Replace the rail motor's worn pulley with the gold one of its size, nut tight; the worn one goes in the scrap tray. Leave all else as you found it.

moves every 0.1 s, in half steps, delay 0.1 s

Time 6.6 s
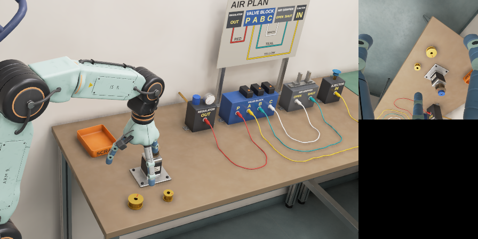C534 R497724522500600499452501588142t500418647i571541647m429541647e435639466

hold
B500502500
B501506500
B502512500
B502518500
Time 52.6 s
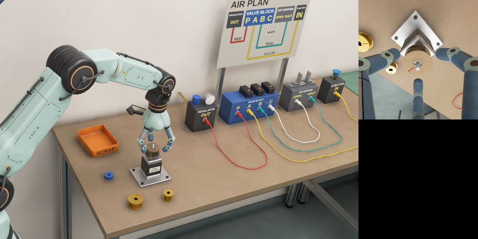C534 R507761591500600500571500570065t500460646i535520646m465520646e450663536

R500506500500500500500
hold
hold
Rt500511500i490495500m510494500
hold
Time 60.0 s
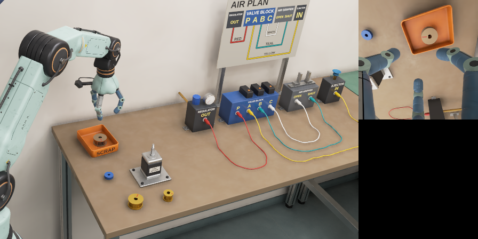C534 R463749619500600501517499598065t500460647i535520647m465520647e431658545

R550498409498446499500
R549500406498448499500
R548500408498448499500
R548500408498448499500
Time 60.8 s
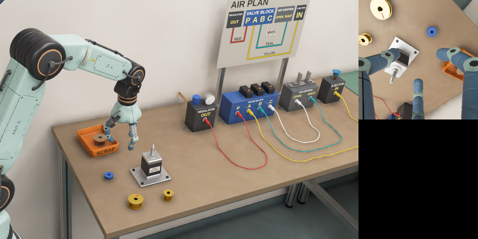C534 R484748578499600501441499580065t500460647i535520647m465520647e432646522

R549504411499446497500
R547518414498442496500
R541538420497436498500
R530568444498434499500
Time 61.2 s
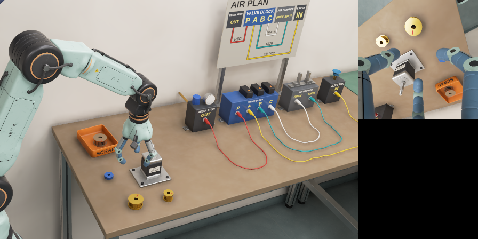C534 R495751558500600501412499548065t500460647i535520647m465520647e433644515

R518590469498438499500
R509592489499446497500
R503582499499456497500
R500562500499470497500
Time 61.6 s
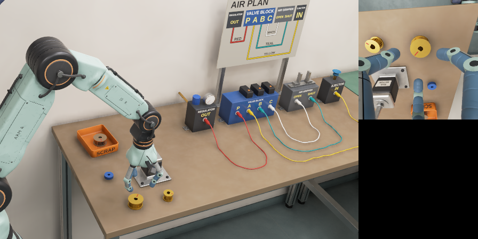C534 R498769552499600500400499506065t500460647i535520647m465520647e441649517

R500540500501482498500
R498520499500492500500
hold
hold
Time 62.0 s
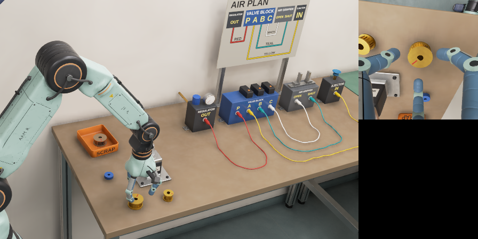C534 R498777552500600500400500493065t500460647i535520647m465520647e446652520

hold
R495514501
R491526504
R493532505
R496532502t500506500i495497500m505497500
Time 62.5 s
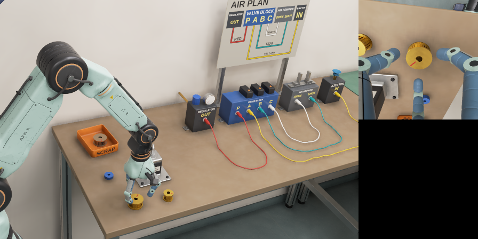C534 R497780552500600500400500494065t500460647i535520647m465520647e447653521

R497528501t500512500i489494500m511494500
R498522499t500503500i498499500m502499500
R498514499t500510497i487492496m513492496
Rt500522492i473484487m527484487
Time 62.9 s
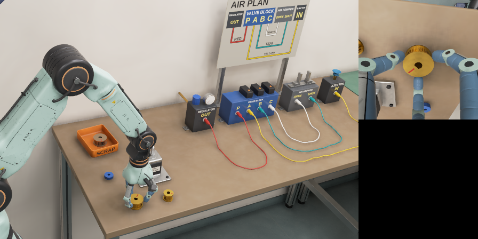C534 R496786553500600500400500494050t500468647i528517647m471517647e450656523

Rt500532485i462478476m538478476
Rt500533483i462478473m538478474
Rt500530485i465479477m535480477
Rt500528487i467481480m533481480
Rt500526488i469481481m531482481
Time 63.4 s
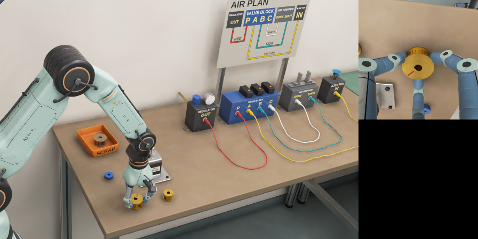C534 R496787553500600500400500494042t500471645i525515645m475515645e450656523

Rt500525489i470482482m530482482
Rt500524489i471482483m529483483
hold
R500496500t500524490m528483484
R500482500500508500500
R500464500500518500500
R500444500500538500500i472483484
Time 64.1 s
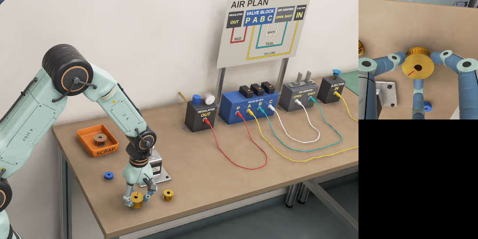C534 R496784553500600500400500498042t500471646i525514646m475514645e449655522

R500430500500558500500
R500414500500574500500t500523490m528484485
R499404502502584501500
R501402510502592501500m527484485
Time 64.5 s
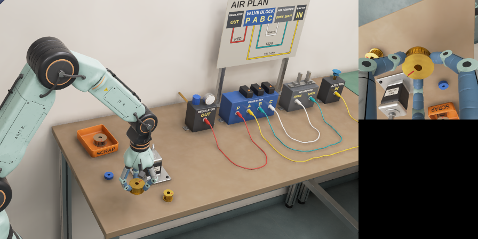C534 R496768553501600500410500543042t500471646i525514646m475514645e442649518

R506412522501596503500
R511430541501596503500
R517448558501598503500
R521468576501598503500
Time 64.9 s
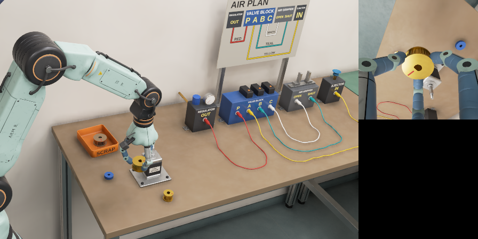C534 R498749561500600500471500596042t500471646i525514646m475514645e436646516

R524484587499594502500
R526494596500590500500
R525500593502584501500
R521504579502576501500
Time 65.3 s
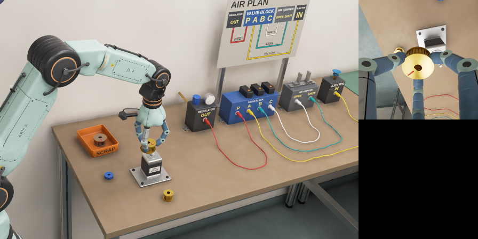C534 R503746579500600499531501595042t500471646i525514646m475514645e441651524

R518508561503562499500
R512512539503546499500
R505514519503528499500
R501510505503514499500
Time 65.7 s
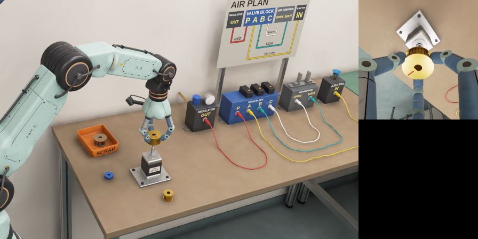C534 R507749591500600500568500573042t500471646i525514646m475514645e447659533

hold
R500500500500500500500
hold
hold
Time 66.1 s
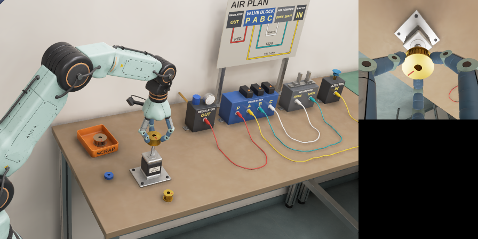C534 R507750591500600500570500572042t500471646i525514646m475514645e447659533

R500502500
R500504500498502499500
R500508500
R500512500
R500516500
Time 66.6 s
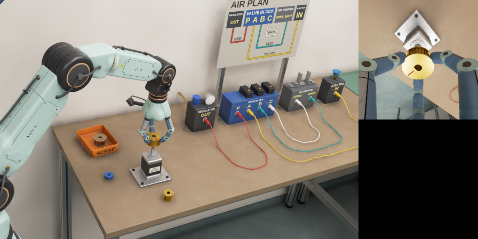C534 R507751591500600499570500571042t500471646i525514646m475514645e448660534

R500518500
R500518500
R500516500
R500516500
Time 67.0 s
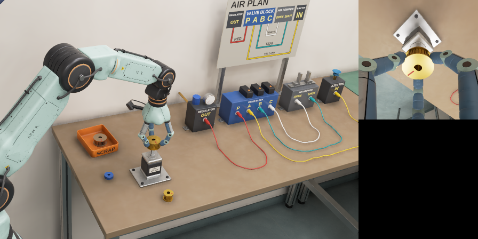C534 R507755591500600499570500571042t500471646i525514646m475514645e448661534

R500518500
R500518500
R500518500
R500518500
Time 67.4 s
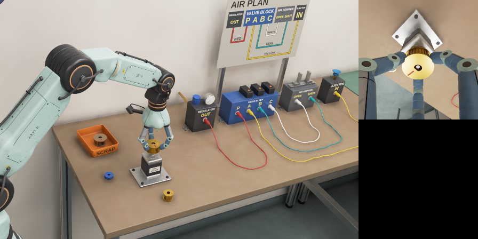C534 R507758591500600499570500571042t500471646i525514646m475514645e449662535

R500516500
R500510500
R500506500
hold
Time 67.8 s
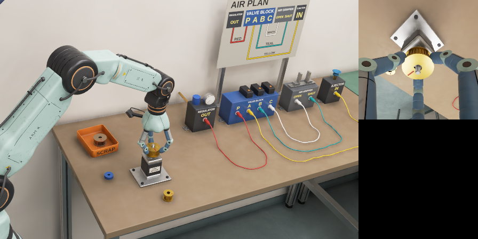C534 R507762591500600499570500571042t500471646i525514645m475514645e450663536

hold
Rt500512496i485491494m515491494
Rt500499500i499500500m501500500
Rt500498500i502501500m498501500
Rt500496500i503502500m497502500
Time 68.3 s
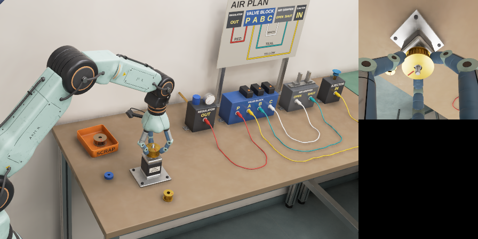C534 R507762591500600499570500571044t500470646i525515646m475515646e450663536

Rt500493500i507504500m494504500
Rt500493500i507504500m493504500
hold
Ri502501500
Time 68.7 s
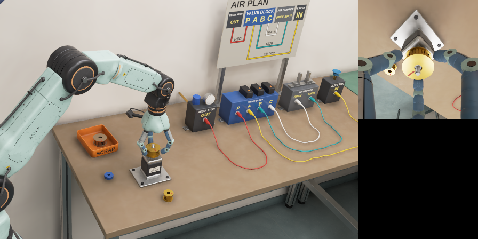C534 R507762591500600499570500571058t500463646i532519646m469518646e450663536

Rt500500501m499500501
hold
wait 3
R498482499502496501500
R497460498502490501500t500506500i497498501m505497500
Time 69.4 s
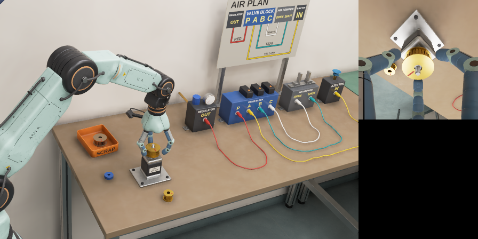C534 R507762591500600499570500571062t500461647i534520646m466520647e450663536

R489442496500472500500
R473440494500456500500t500506500i496498501m505497500
R442458488500446500500t500504500i495497500m505497500
R412486480500444500500t500501499i498499499m502499499
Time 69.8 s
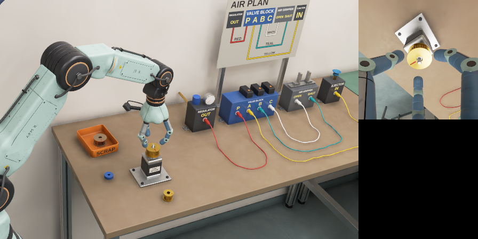C534 R504751590500600500554500584053t500467647i531518647m470517647e446658532

R401500475500444500500t500507498i492495497m508496497
R401508475497440501500t500501500i498498500m501500500
R409530478497432501500i499499501
R425556482499430502500
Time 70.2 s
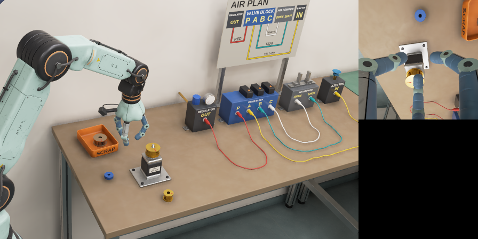C534 R483750585501600500512500599040t500472646i525514645m476514645e434648525

R449580489499430502500
R473592494500436500500
R489594498500444500500
R498584499500454500500
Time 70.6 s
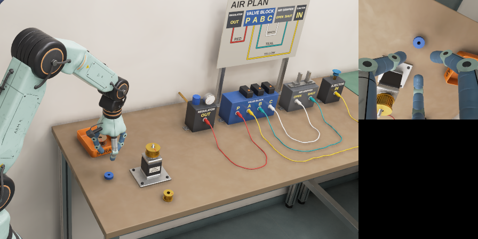C534 R471766582500600500461500592044t500470647i526515647m474515647e433648527

R500560500500470500500
R500538500500482500500
R500518500501490498500
R500506500
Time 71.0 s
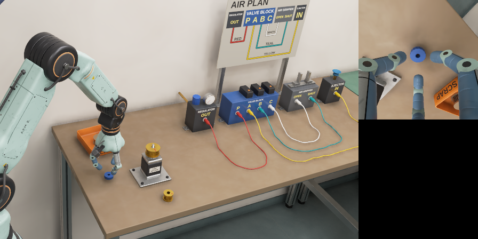C534 R471780582500600500439500579044t500470647i526515647m474515647e438654533

hold
hold
R500510500
R500522500
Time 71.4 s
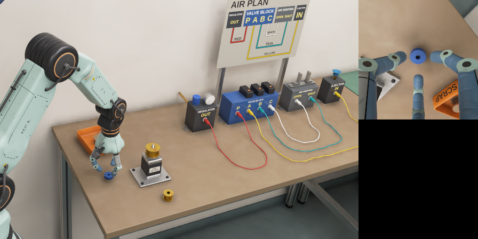C534 R471781582500600500438500578044t500470647i526515647m474515647e438654534

R502526501
R502524501t500506500i495497500m505497500
R500522500t500510500m509495500
R498518499t500505500i495497500m504497500
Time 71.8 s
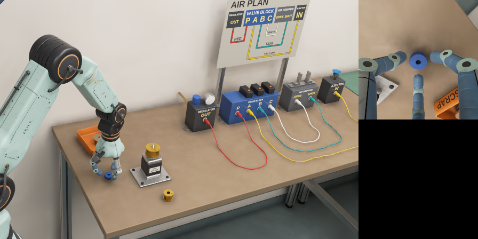C534 R471786582500600500438500578042t500472647i525514647m475515647e440656536

R500510500t500505500i495497500m505497500
Rt500505498i494496497m506496497
Rt500514494i483490491m517490491
Rt500521489i474485483m526485483
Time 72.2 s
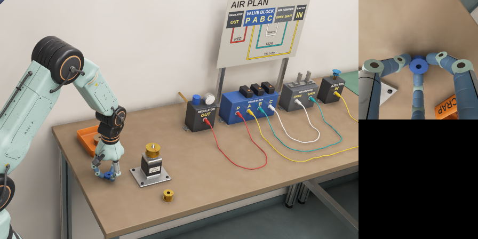C534 R471788582500600500438500578028t500479647i520511647m481511647e441658537

Rt500515493i482490490m518490490
Rt500512495i484491492m515492493
hold
Rt500513494
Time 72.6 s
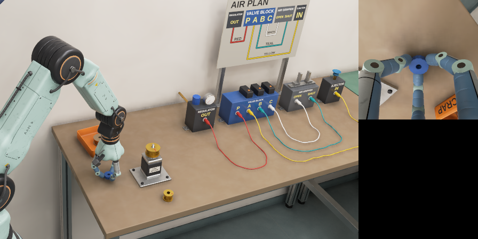C534 R471788582500600500438500578026t500480646i519511646m483510645e441658537

hold
hold
R500482500500494500500
R500458500500486500500
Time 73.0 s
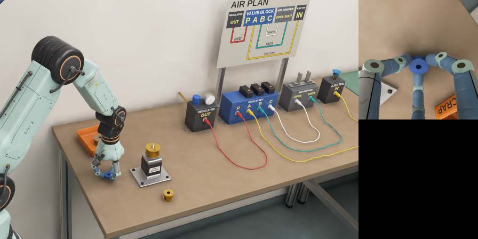C534 R471788582500600500438500578026t500480646i519511646m482510646e441658537

R498434499500472500500t500512494i485490492
R498420499500458500500
R500406500500450500500
R504398500500444500500t500515493i482489490m518490490
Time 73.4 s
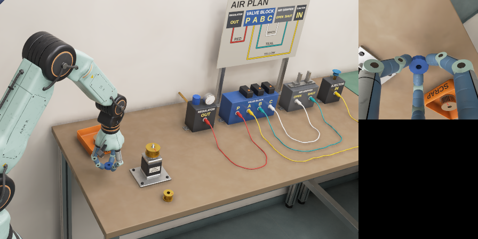C534 R471775582500600500423500564026t500480646i519511646m482510646e436652531

R519404504497438501500t500517492i479487488m521488488
R539410509497432501500t500519490i476485485m523487485
R563436515500430500500i477485486m523487486
R583460520500432500500i477486486
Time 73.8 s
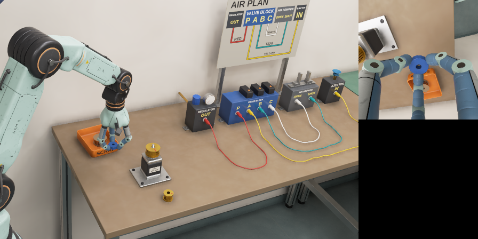C534 R477752584500600500401500515025t500480646i519511646m483510645e432647524

R595482523498438499500i476486485
R597496524499444497500
R589504521501448498500
R578508517501454498500
